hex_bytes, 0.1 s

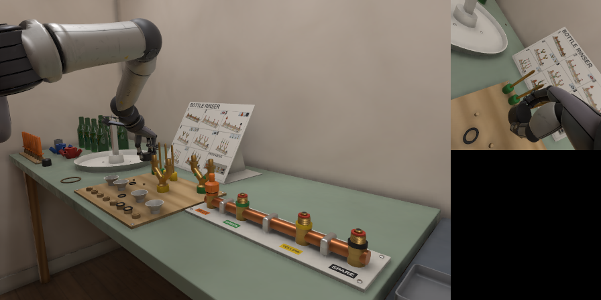R -277 225 1019, 0 100 0, 50 0 87, 30, tips 12 18 104, 20 60 105, 5 61 105, -8 35 47. Base. Camera 318, 0 20 98, 100 1 0

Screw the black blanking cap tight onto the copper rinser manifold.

8097FC71B800800800CFD800800800800800800800800800800800800800800800
